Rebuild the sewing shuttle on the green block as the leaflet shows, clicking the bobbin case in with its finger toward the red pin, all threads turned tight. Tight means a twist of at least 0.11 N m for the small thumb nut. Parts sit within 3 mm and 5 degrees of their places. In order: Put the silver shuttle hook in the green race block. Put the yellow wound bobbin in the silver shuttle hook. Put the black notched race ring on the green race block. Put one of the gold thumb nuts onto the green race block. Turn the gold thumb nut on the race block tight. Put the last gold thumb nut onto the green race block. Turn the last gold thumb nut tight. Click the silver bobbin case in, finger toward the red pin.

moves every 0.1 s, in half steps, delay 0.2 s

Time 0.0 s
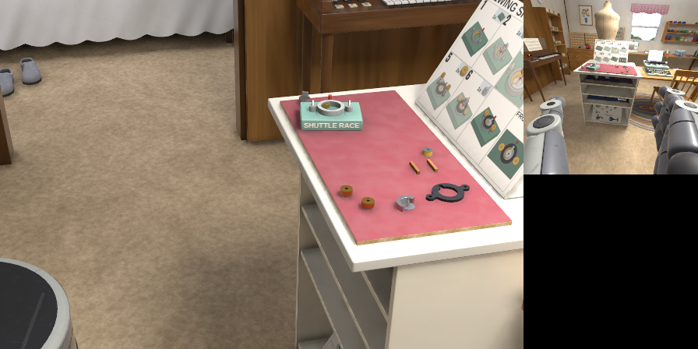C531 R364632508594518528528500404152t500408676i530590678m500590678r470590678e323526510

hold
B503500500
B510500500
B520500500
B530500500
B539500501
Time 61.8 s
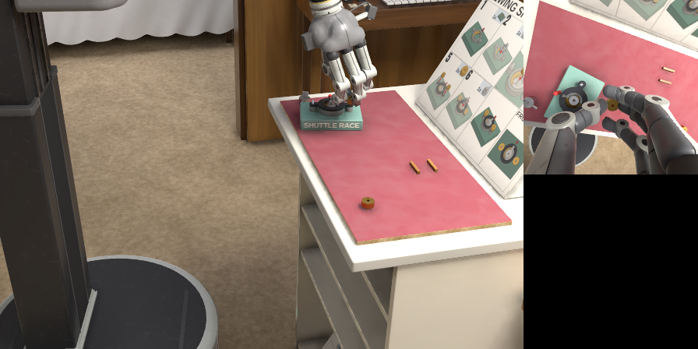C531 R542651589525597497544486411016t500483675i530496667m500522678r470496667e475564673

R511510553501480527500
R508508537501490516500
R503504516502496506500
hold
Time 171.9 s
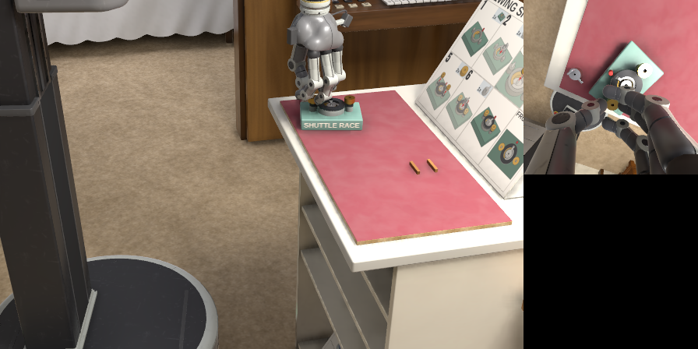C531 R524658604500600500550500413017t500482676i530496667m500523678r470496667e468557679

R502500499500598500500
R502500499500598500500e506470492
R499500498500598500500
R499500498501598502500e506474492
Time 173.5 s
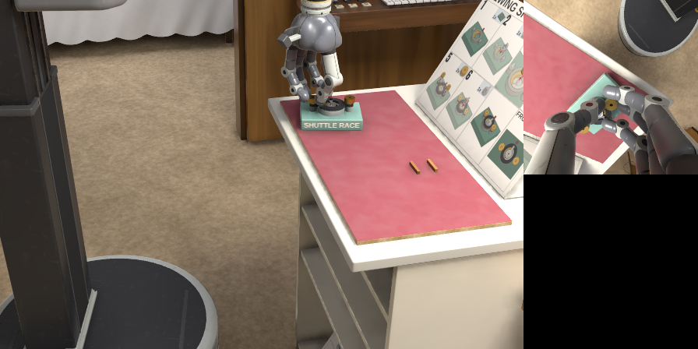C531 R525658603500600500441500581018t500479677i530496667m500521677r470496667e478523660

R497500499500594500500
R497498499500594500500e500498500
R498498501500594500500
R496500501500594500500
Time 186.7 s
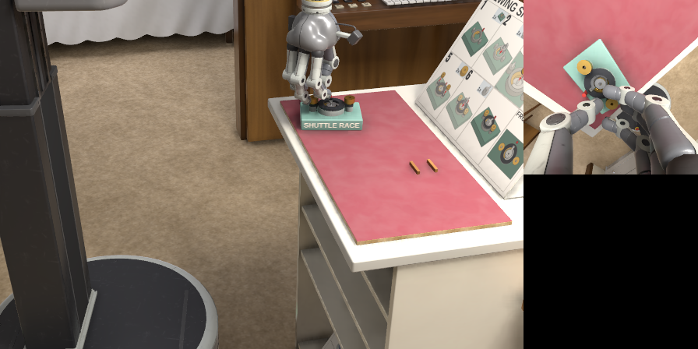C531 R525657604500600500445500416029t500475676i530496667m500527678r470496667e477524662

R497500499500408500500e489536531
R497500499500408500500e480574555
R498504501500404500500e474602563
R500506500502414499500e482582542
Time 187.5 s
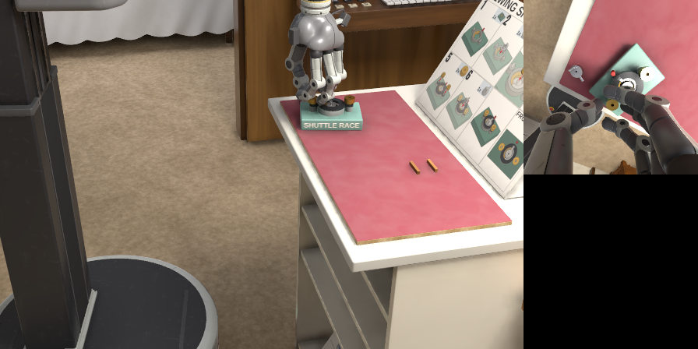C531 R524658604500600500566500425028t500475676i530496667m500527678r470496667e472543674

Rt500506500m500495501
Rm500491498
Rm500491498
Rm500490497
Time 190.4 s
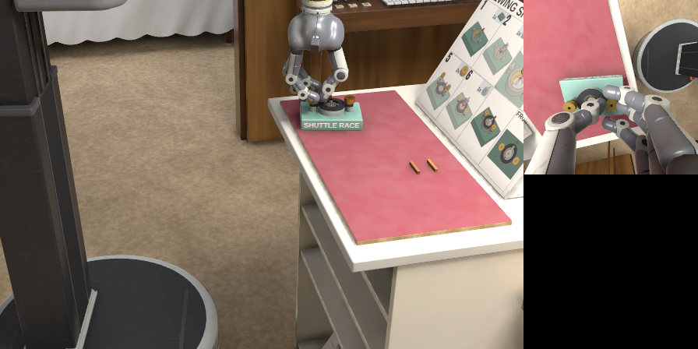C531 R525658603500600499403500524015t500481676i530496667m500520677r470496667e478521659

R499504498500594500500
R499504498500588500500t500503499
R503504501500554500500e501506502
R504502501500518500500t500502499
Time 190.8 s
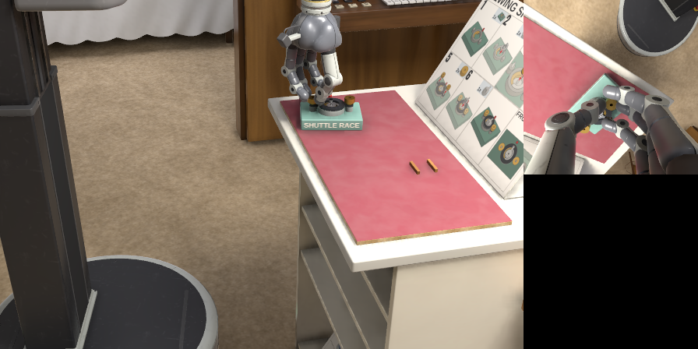C531 R525658603500600500443500582016t500480676i530496667m500519677r470496667e478521658

Rt500503499
hold
Rt500495499m500505500
Rt500493499m500504499
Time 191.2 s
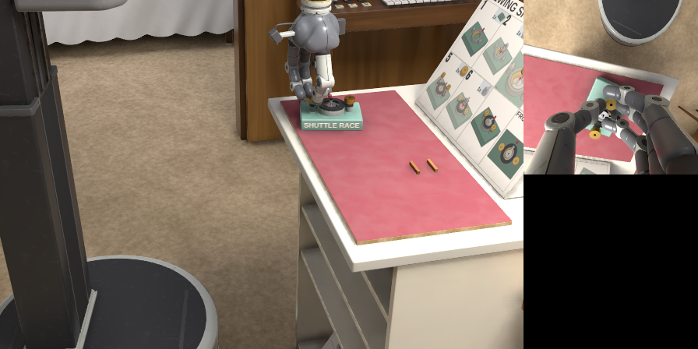C531 R525658603500600500464500593015t500480676i530496667m500519677r470496667e478521659

Rt500493498m500504499
Rt500494500m500505499
Rt500499501m500505501
Rt500501501m500503502
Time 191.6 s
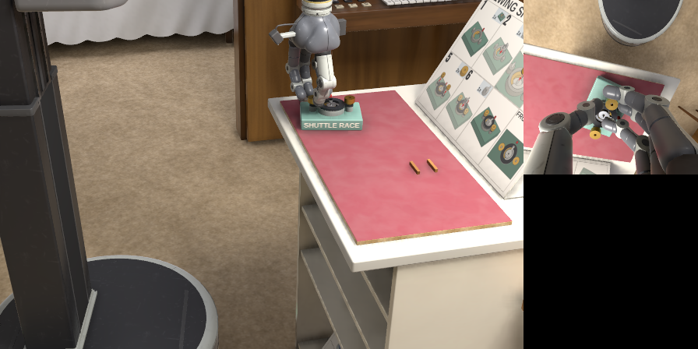C531 R525658603500600500464500593025t500474675i530496667m500523676r470496667e479521659

hold
Rt500502500
hold
Rm500500501
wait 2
R502498499500460500500
R502496499500420500500
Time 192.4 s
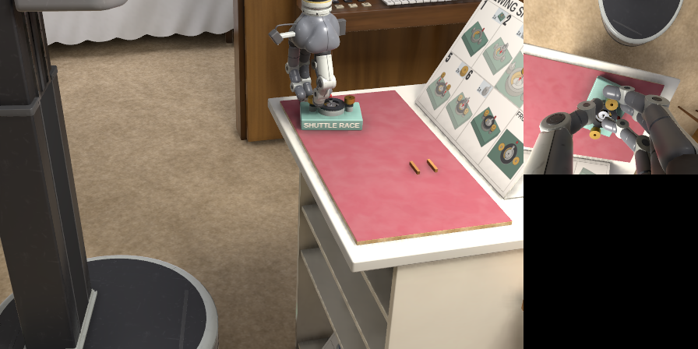C531 R525658603500600500464500593029t500475676i530496667m500527678r470496667e479521659

R502496499500408500500e499500503
R500498500500406500500
R501500502500406500500
R501500502500406500500e497504505
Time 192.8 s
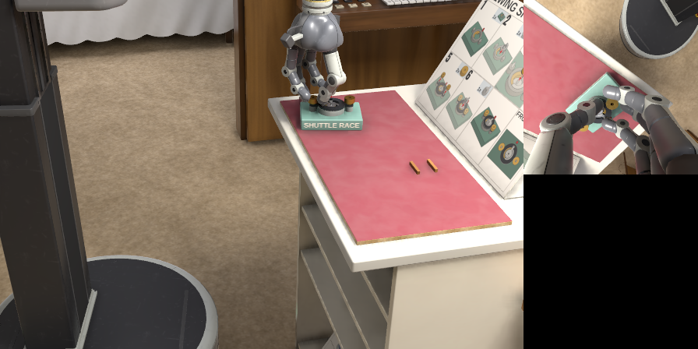C531 R525657603500600500424500565028t500475676i530496667m500527678r470496667e478521659

R501500502500406500500
R499500503500408500500
R499500503500408500500e497502505
R498500501500408500500
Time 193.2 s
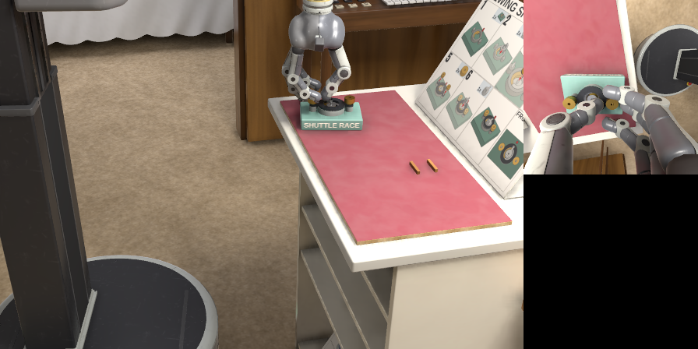C531 R525657604500600500400500498028t500475676i530496667m500527678r470496667e478522659

R498500501500408500500e497504505
R498500501500406500500
R498500501500406500500
R500498500502408499500e499504504
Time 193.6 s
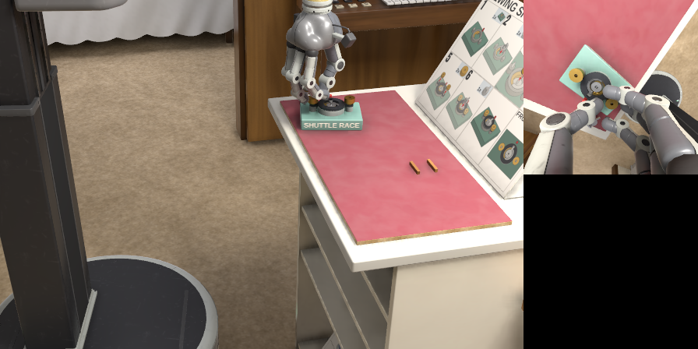C531 R525657604500600500426500433028t500475676i530496667m500527678r470496667e478522660

R500500500502408499500
R498500501500406500500
R498500501500414500500
R498500501500440500500
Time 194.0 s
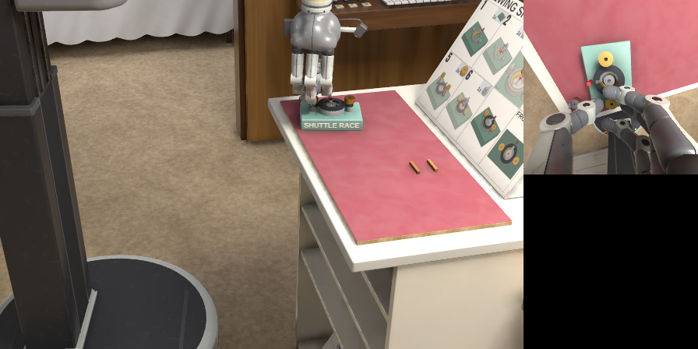C531 R525657604500600500490500401028t500475676i530496667m500527678r470496667e477523661

R498502501500464500500
R499502498500472500500e499508504
R499502498500472500500e496516514
R500502500500472500500e494524521
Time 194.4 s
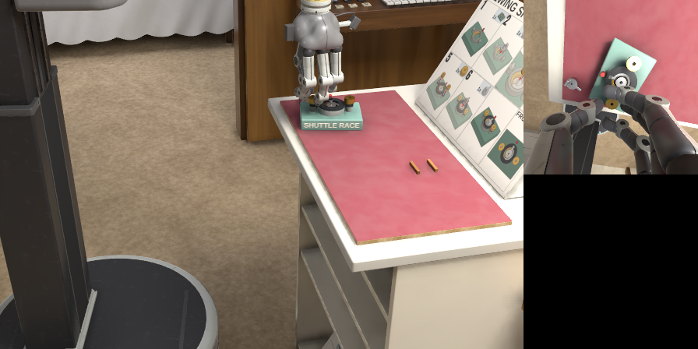C531 R525657604500600500538500407028t500475676i530496667m500527678r470496667e477523661

R500502500500472500500e493530523
R497502499500472500500e487554538
R499502498500478500500e480570549
R501500502502488499500
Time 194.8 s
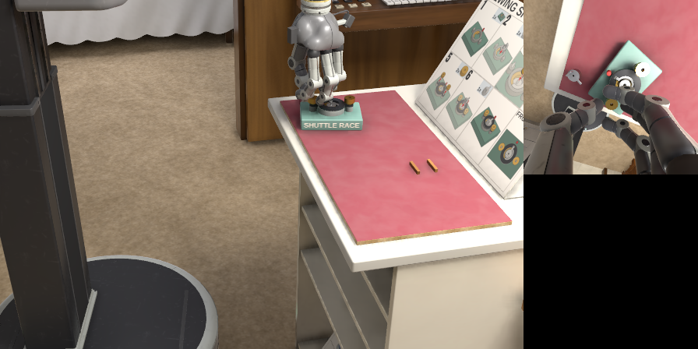C531 R525658604500600500558500418028t500475676i530496667m500527678r470496667e476528665

hold
hold
hold
Rt500506500m500494500
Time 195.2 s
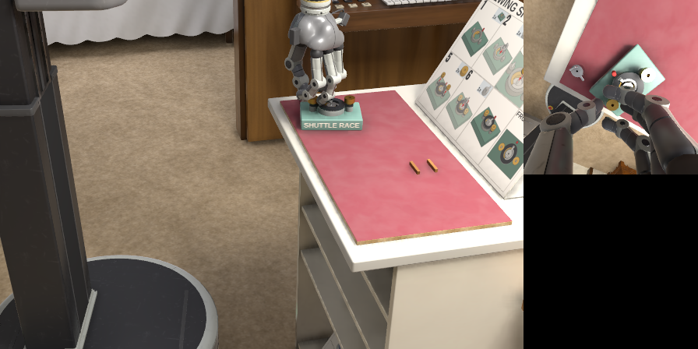C531 R524658604500600500566500425028t500475676i530496667m500527678r470496667e474537671

Rm500491498
Rm500490497
Rm500490497
Rt500503500m500490496
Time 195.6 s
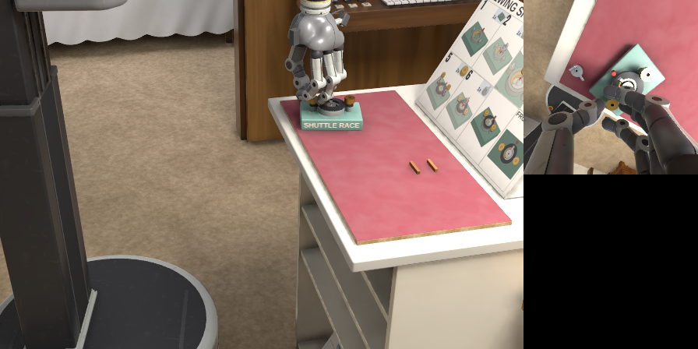C531 R524658604500600501566501425021t500479676i530496667m500523678r470496667e474537671

Rt500505500
Rt500506500
Rt500507499
Rt500508498
Rt500507497m500490497
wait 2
R502502499498542501500
R502502499498584501500
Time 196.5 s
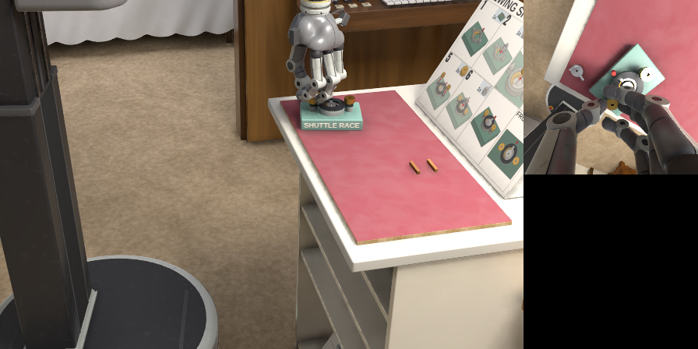C531 R524658604500600501566501425017t500482677i530496667m500522677r470496667e474537671

R502502499500596500500e512460473
R502502499500596500500e519432449
R502500499500594500500e516438453
R502500499500594500500
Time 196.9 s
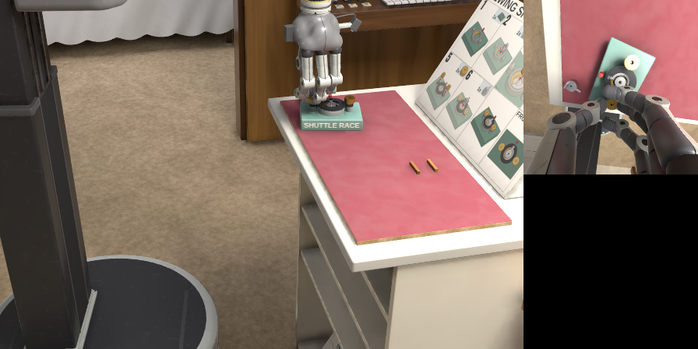C531 R525658604500600500522500402015t500482676i530496667m500521677r470496667e475532668

R500502500500594500500
R500504500498594501500
R501504497500594500500
R501504497500594500500
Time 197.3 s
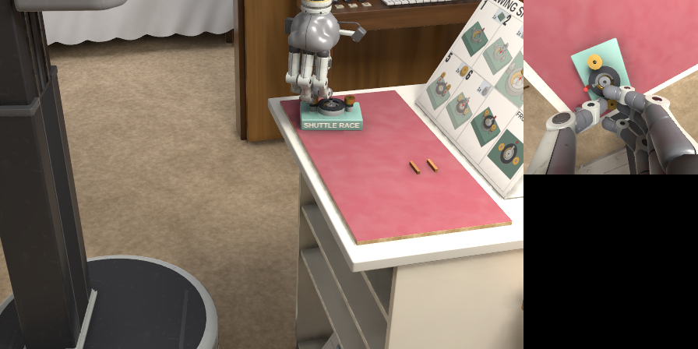C531 R525658604500600500451500413014t500482676i530496667m500520677r470496667e478523661

R500504500501594502500t500498500e502504499
R499504503501592502500t500497500
R500504500500592500500t500496500
R502504499500594500500t500497500
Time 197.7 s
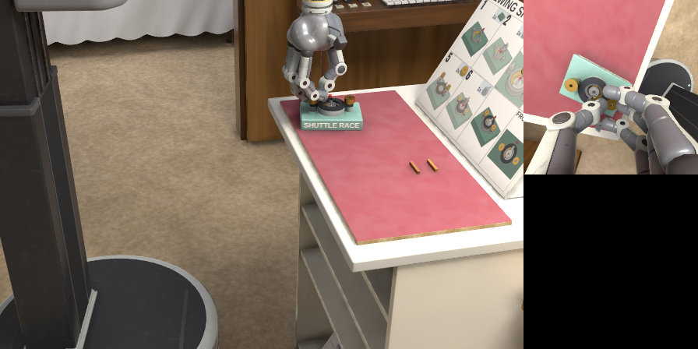C531 R525657603500600500405500468013t500483676i530496667m500519676r470496667e478522660

R503504501500594500500t500499500e503504501
R503504503500592500500t500502500
R503504503500592500500m500495499
R504504499500586500500m500496499
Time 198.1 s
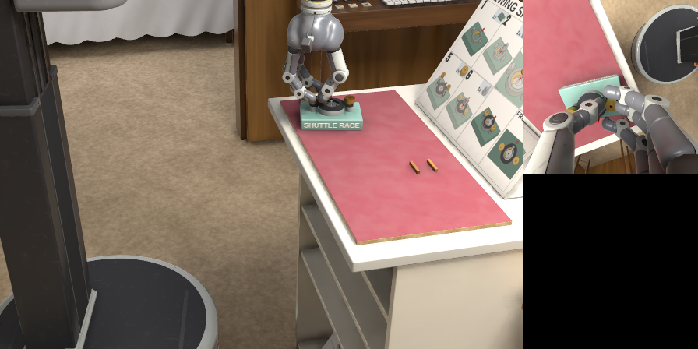C531 R525657603500600500408500539015t500479676i530496667m500517676r470496667e478521659

R504504499499550498500t500504499
Rt500506499
Rt500507499
R502500499500500500500
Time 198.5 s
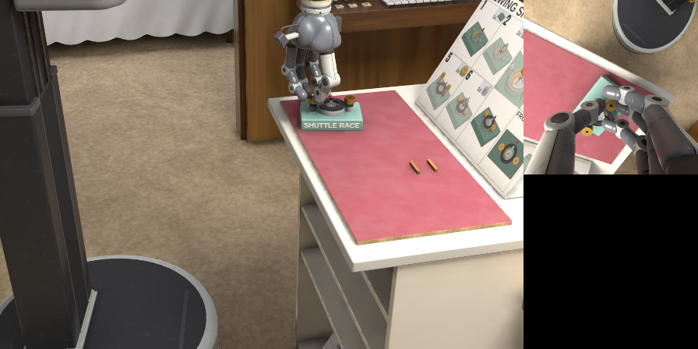C531 R524657603500600500444500583014t500480676i530496667m500517675r470496667e479521658

Rt500506498
hold
hold
hold
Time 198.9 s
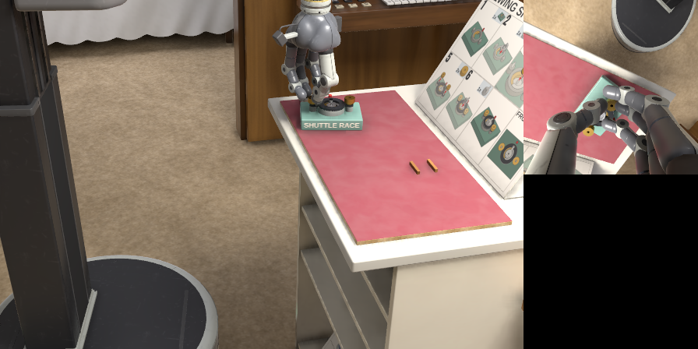C531 R524657603500600500445500584011t500483676i530496667m500518676r470496667e479520658

Rt500491500m500505499
Rt500492499
Rt500493498
R500502500t500494500m500506500
Rt500497501m500506502
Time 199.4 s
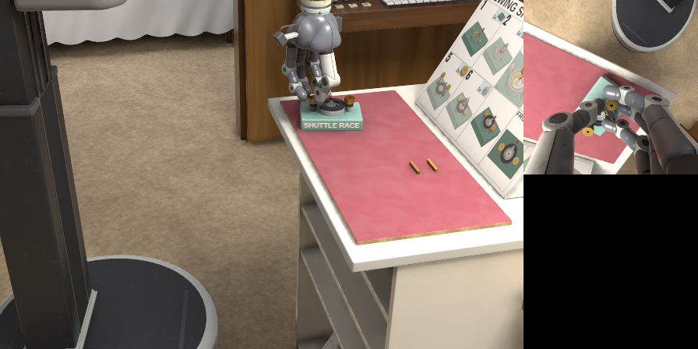C531 R525658603500600500445500583020t500477675i530496667m500521675r470496667e479520658

Rt500499501m500503502
Rt500501501
Rm500500502
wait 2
R502502499500524500500
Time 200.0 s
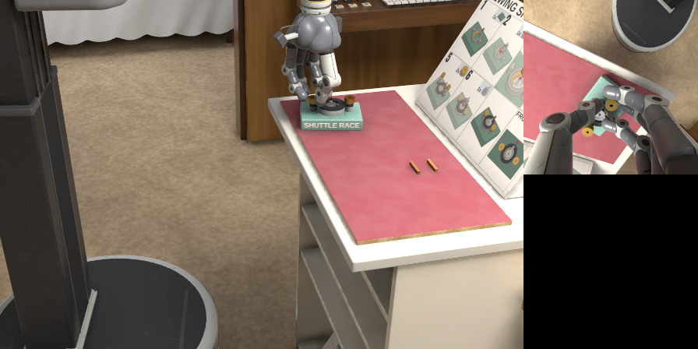C531 R524658603500600500445500583029t500475676i530496667m500527678r470496667e479521658

R504504499502544499500
R504508499502530499500
R501510497500510500500
hold
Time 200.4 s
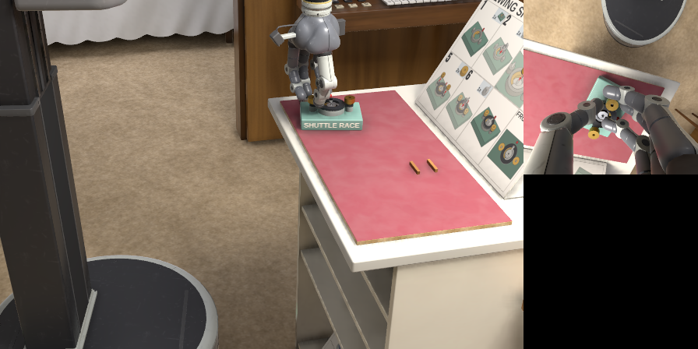C531 R525658603500600500462500592028t500475676i530496667m500527678r470496667e479521658

R498502501
hold
hold
Rt500511500m500491500
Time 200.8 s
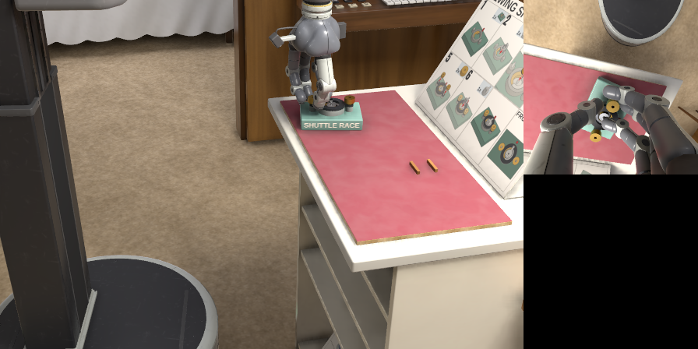C531 R525660603500600500464500593028t500475676i530496667m500527678r470496667e480522657

Rt500512500m500484495
Rm500484495
Rt500508499m500484494
Rt500513497
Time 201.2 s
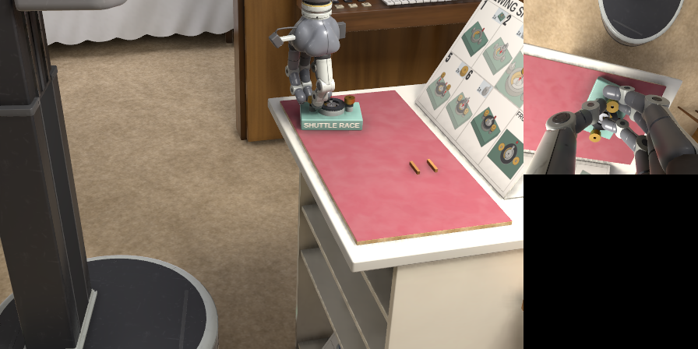C531 R525660603500600500463500593017t500482677i530496667m500522678r470496667e480522657

Rt500517495
R500500500t500521493
Rt500523491
Rt500525488
hold
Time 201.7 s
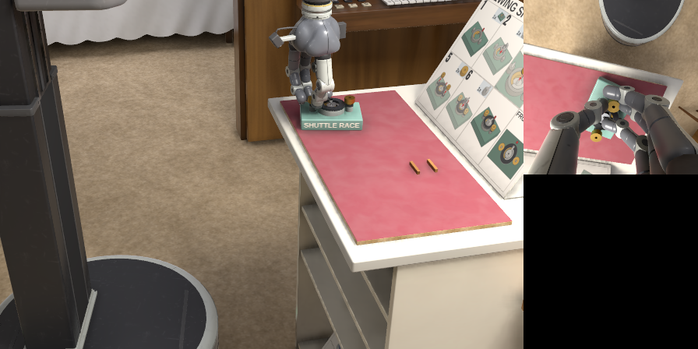C531 R525659602500600500464500593015t500485678i530496667m500524678r470496667e480522657

hold
hold
R497500503500528500500
R496500501500558500500
R496500501500568500500
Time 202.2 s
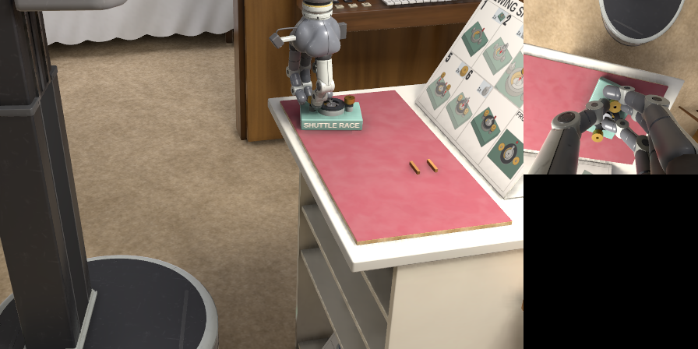C531 R525659602500600500464500593015t500487677i530496667m500526679r470496667e480522657

R497500503500570500500
R495500504500570500500e497500503
R496500506500566500500
R497500505500540500500
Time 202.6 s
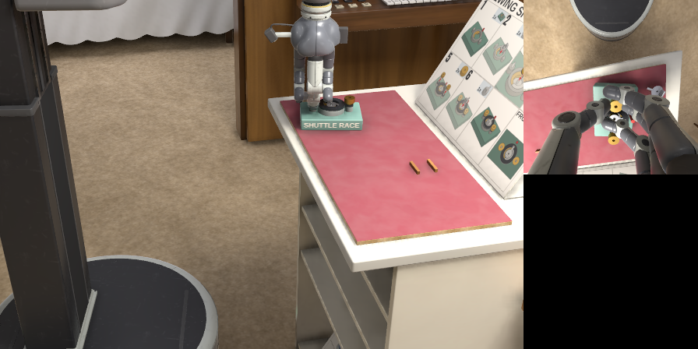C531 R525660602500600500511500599015t500489676i530496667m500527679r470496667e480521656

R499500504502514499500
hold
hold
Rt500487499m500504500
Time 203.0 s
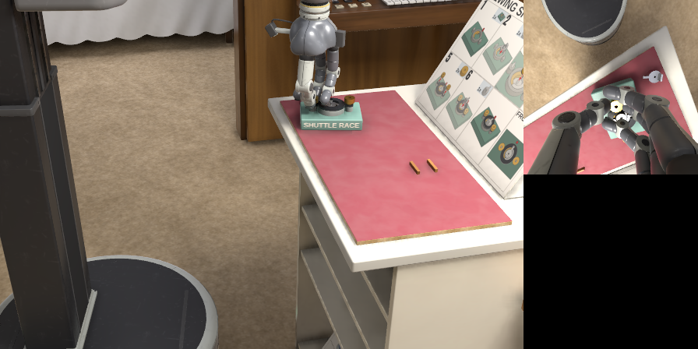C531 R524660602500600500540500591016t500489676i530496667m500528679r470496667e480521656

Rt500491497m500505500
Rt500491497m500507500
Rt500487499m500503500
Rt500491502m500499500
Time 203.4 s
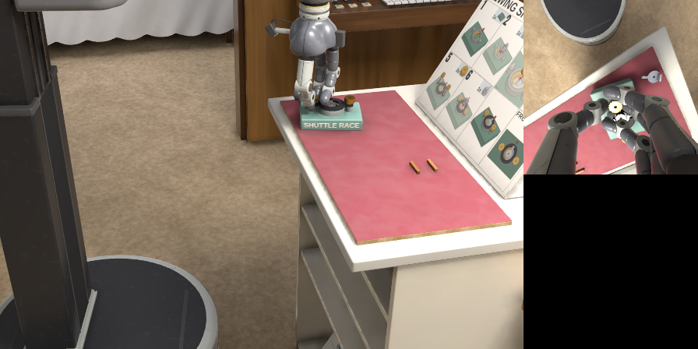C531 R524660602500600500541499591024t500483675i530496667m500530679r470496667e480521656

Rt500495502m500497499
Rt500499502
hold
hold
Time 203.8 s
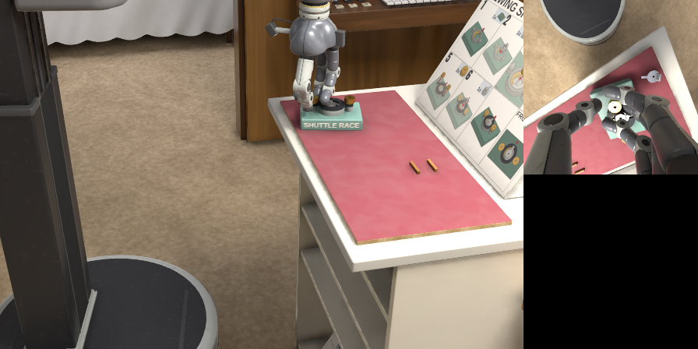C531 R524660602500600500541500591035t500473676i530496667m500531678r470496667e480521656

R503498503498458501500
R506498504498416501500e497506509
R505500503500406500500
R503502501500408500500
R500500500500436500500
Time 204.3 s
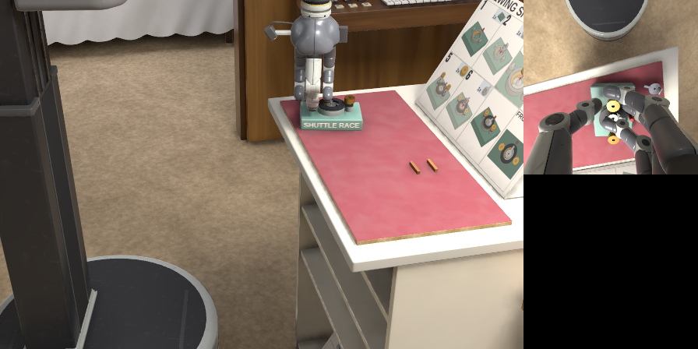C531 R525659603500600500501500600034t500473676i530496667m500531678r470496667e480521657

R500500500500474500500
hold
hold
Rt500504500m500496500
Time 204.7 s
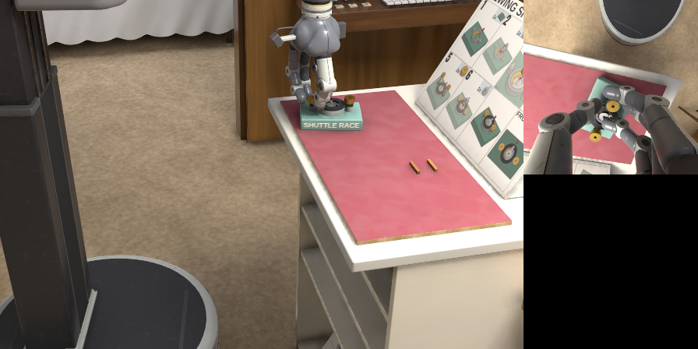C531 R525660603500600500463500593034t500473676i530496667m500531678r470496667e480521657

Rt500514500m500487498
Rm500484496
Rm500484495
Rt500509499m500484494
Rt500513497
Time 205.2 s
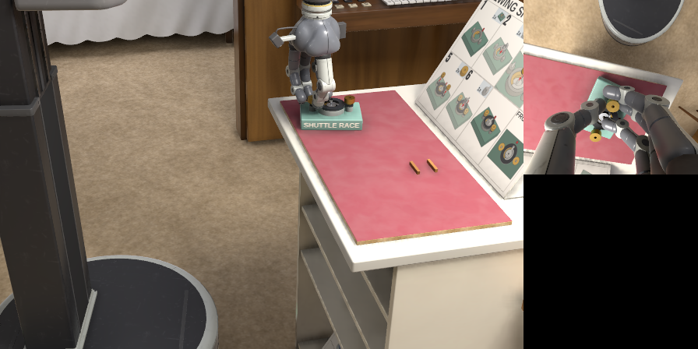C531 R525660603500600500464500593019t500481677i530496667m500524677r470496667e480521657

Rt500517495
Rt500521493
R498500501t500523490
Rt500524488
hold
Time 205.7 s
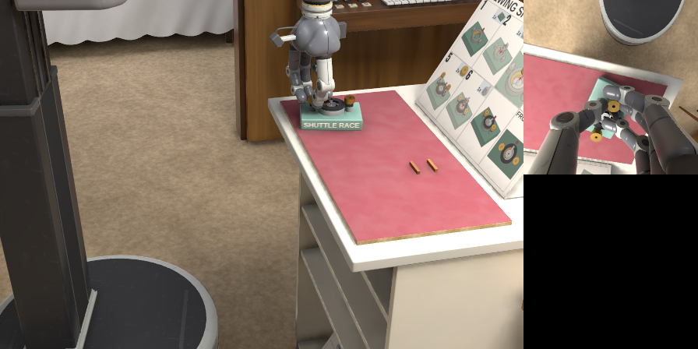C531 R525659602500600500464501593016t500485678i530496667m500525677r470496667e480521657

hold
R496500501500528500500e499504503
R496500499500558500500
R496498499500570500500
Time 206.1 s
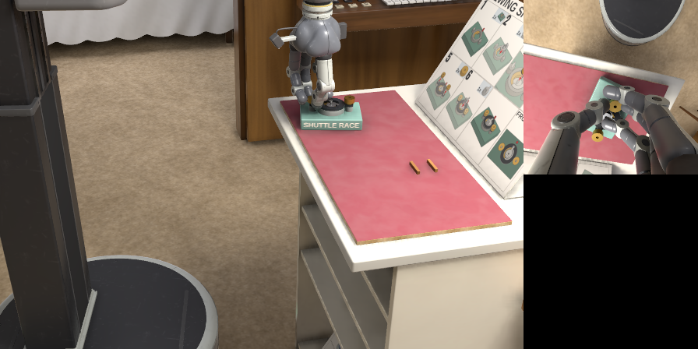C531 R525660602500600500464501593016t500487677i530496667m500527678r470496667e480521657

R494498502503570501500
R493498504503570501500e499498503
R493498504500566500500
R497500505500540500500
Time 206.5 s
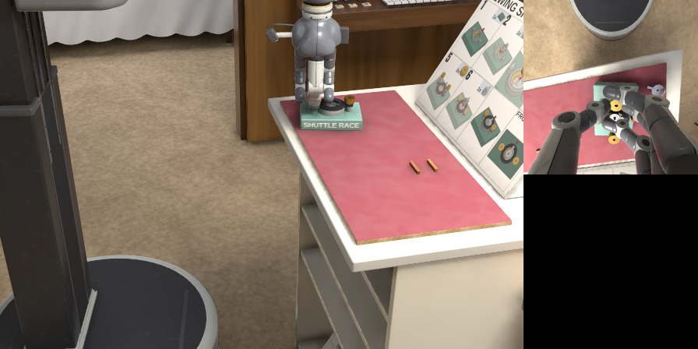C531 R525660601500600500512500599015t500489676i530496667m500528678r470496667e480521656

R501500504500514500500
hold
hold
Rt500487500m500499500
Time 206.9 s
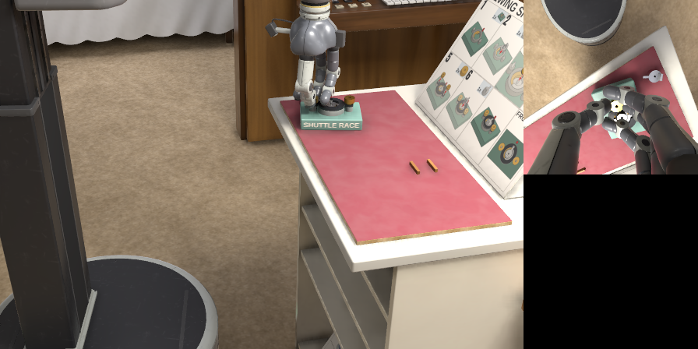C531 R524660601500600500541500591016t500490675i530496667m500529678r470496667e480521657

Rt500489498
Rt500491497
Rt500487498m500501500
R500500500t500493501m500501500
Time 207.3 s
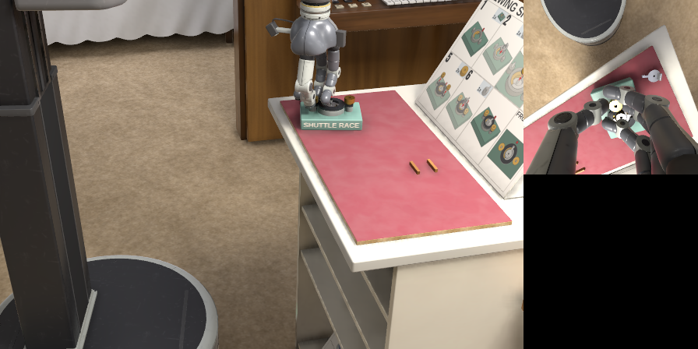C531 R524660602500600500541500591022t500483675i530496667m500529678r470496667e480521657

Rt500497502
Rt500501502
Rt500500502
hold
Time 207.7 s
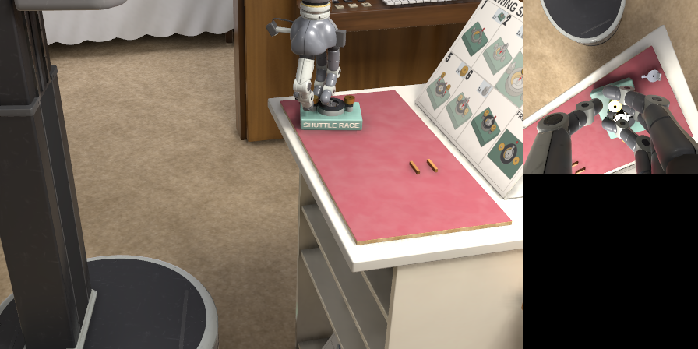C531 R524660602500600500542500591032t500474675i530496667m500530678r470496667e480521657

Rm500501500
Rt500499500
hold
R500496500
R500482500e487492500
R500466500e480482502
R498454501
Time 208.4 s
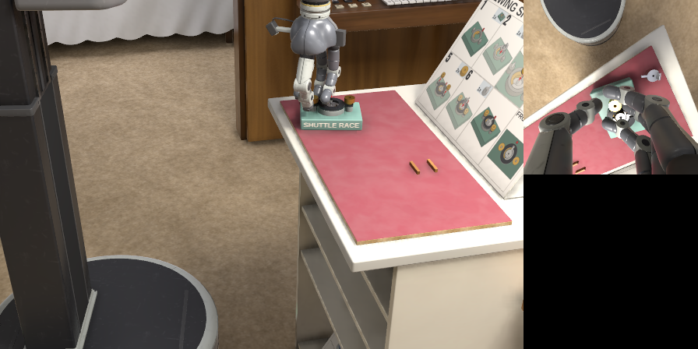C531 R524659602500600500542500591033t500473676i530496667m500530678r470496667e480521657

R499452498
R499470498
hold
hold
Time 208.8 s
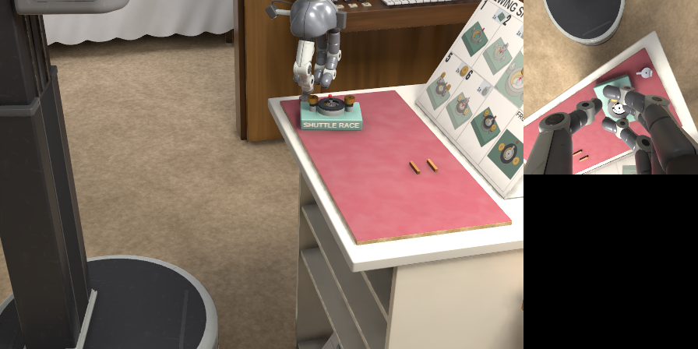C531 R524649602500600500542500591034t500473676i530496667m500530678r470496667e475515657

hold
R499490515500502494500t500487497i500538516m500512493r500538516
R497482535500504487500t500487490i500622495m500504482r500622495
R493492563502506487500t500492483i500621485r500621484
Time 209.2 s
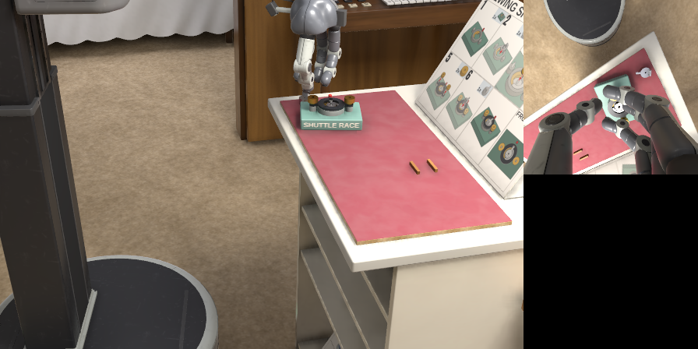C531 R524649602500600500542500591034t500473676i530498668m500531678r470497668e474514657

R495512586503508491500t500499485m500495490r500582472
R496538590501508504500t500504491m500491497e476526544
R497558581499506515500t500503496m500490499
R499562555498502513500t500502499m500488499
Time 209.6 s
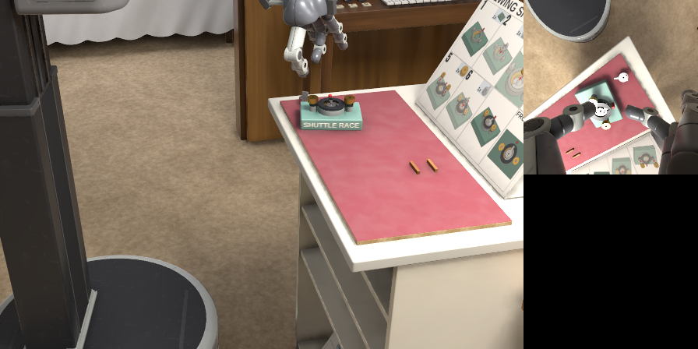C531 R523649618508600501547495588043t500465660i530621660m500532661r470621660e466510663

R499554528500500506500t500504501m500495500
R499530509t500507501m500495500
Rt500506501
R500500500500500500500t500504500m500498500
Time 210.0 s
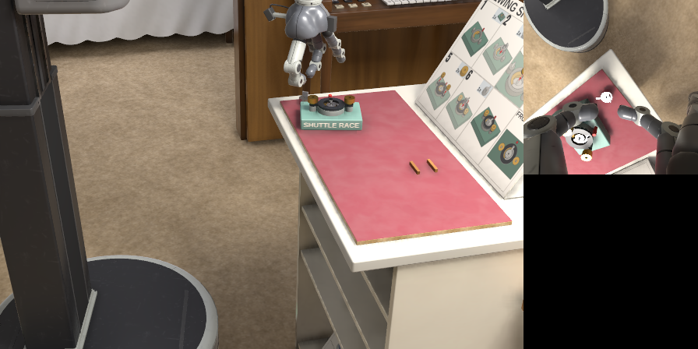C531 R523662628500600500549500587027t500470657i530624657m500521660r470624657e467521669

Rt500504500
Rt500504500
R500498500t500501500
Rt500501499i500499501m500496499r500499501
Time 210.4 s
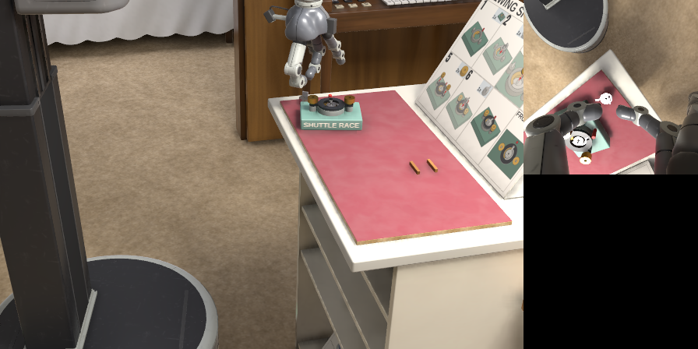C531 R523662628500600500549500587020t500475658i530624657m500519660r470624657e468522669

Rt500502500i500501500m500499500r500501500
Rt500502499i500499501m500498499r500499500
Rt500502500i500500499m500502500r500500499
Rr500501499
